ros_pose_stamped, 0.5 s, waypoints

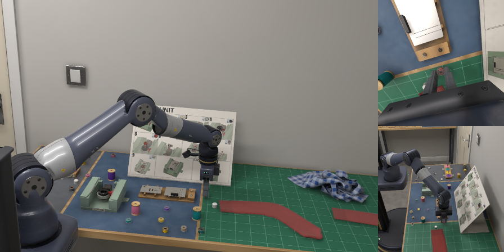R 473 -484 28, -1 -1 -100, 100 0 -1, 19. Base. Camera -907 -490 814, 93 6 -36, 8 -99 6
pose: {position: {x: 0.4726, y: -0.4837, z: 0.0284}, orientation: {x: 0.709, y: 0.706, z: -0.006, w: 0.002}}
gripper: {position: 0.0192}
base: {forward: 0.0000, left: 0.0000, turn_left: 0.000}

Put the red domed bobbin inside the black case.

pose: {position: {x: 0.4619, y: -0.4427, z: 0.1087}, orientation: {x: 0.709, y: 0.706, z: -0.006, w: 0.001}}
gripper: {position: 0.0109}
base: {forward: 0.0001, left: 0.0000, turn_left: 0.000}
